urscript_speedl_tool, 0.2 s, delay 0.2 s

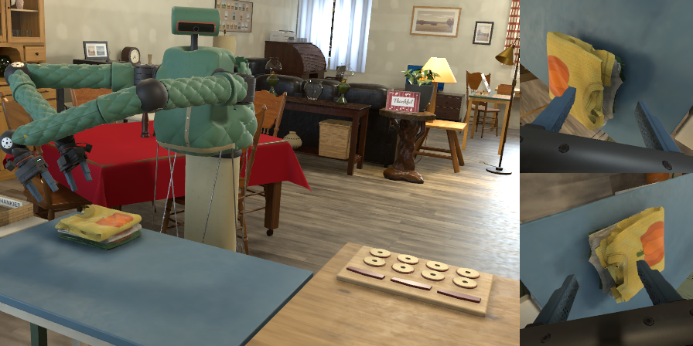R -630 596 1989, 45 81 -38, 73 -58 -36, 78. L -703 597 1843, 58 81 -13, -73 58 37, 79. Base. Camera 746, 2 25 97, 100 -6 0

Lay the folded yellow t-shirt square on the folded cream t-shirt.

speedl(in_tool([0.003, 0.092, -0.092, 0.46, -0.02, -0.07]), a=5) # right
rq_move(20) # right
speedl(in_tool([0.005, -0.093, -0.093, -0.47, -0.02, 0.03]), a=5) # left
rq_move(19) # left
set_base([0.000, 0.000, 0.00])
